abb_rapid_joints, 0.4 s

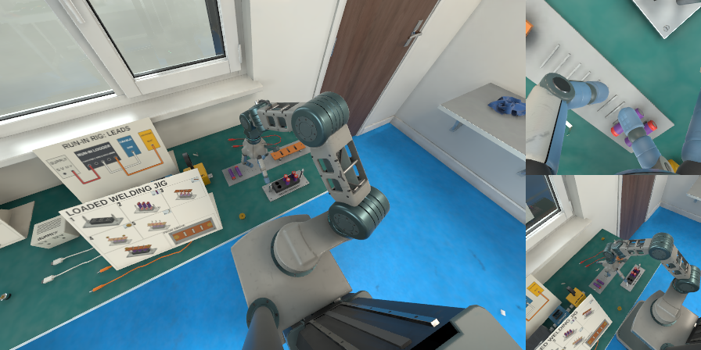R joints 88 -107 39 90 0 52 -75, 482 -26 95, 0 0 -100, -7 100 0, 22, tips 0 -20 157, 124 0 138, 0 21 158, -124 0 138. Torso joints 543. Base. Head -23 57. Camera 4 136 772, 50 -21 -84, -39 -92 0
MoveAbsJ [88.2,-106.9,38.9,89.5,0.3,51.6,-75.4], vmax, fine, tool0;
g_MoveTo 22.0;
Set_thumb [0.0,-20.2,157.4];
Set_index [123.7,0.0,138.4];
Set_middle [0.0,20.8,157.8];
Set_ring [-123.7,0.0,138.5];
Set_torso [543.2];
Set_base [0.0,0.0,0.0];
Set_head [-22.8,57.3];

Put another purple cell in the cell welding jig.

MoveAbsJ [75.6,-101.0,50.8,74.5,0.2,54.8,-68.8], vmax, fine, tool0;
g_MoveTo 22.1;
Set_thumb [0.0,-20.1,157.4];
Set_index [124.0,0.0,138.1];
Set_middle [0.0,20.7,157.7];
Set_ring [-123.8,0.0,138.1];
Set_torso [545.1];
Set_head [-22.8,57.2];
